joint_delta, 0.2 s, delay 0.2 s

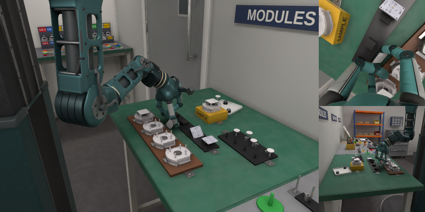R joints -58 -16 116 -42 -58 -129, 317 207 34, 28 8 -96, -92 -26 -30, 52, tips 0 30 107, 32 18 153, -32 18 152. Torso joints 749. Base. Camera 133 -533 429, 15 90 -42, 98 -17 -2

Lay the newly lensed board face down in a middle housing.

R500500500500500500495t500500500i496497501m503498501 B500500500
